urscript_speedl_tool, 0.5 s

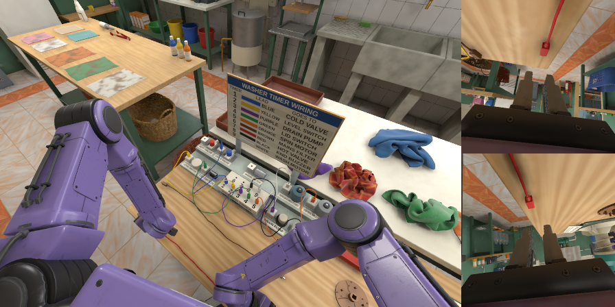R 127 727 -29, 62 63 -47, 60 0 80, 21. L -332 729 325, -58 69 44, -61 0 -79, 21. Base. Camera 801, 0 76 65, 100 0 0

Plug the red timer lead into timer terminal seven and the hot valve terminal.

speedl(in_tool([0.002, -0.005, 0.003, 0.00, 0.00, 0.00]), a=5) # right
rq_move(199) # right
speedl(in_tool([0.002, 0.004, 0.002, 0.00, 0.00, 0.00]), a=5) # left
rq_move(199) # left
set_base([0.000, 0.000, 0.000])
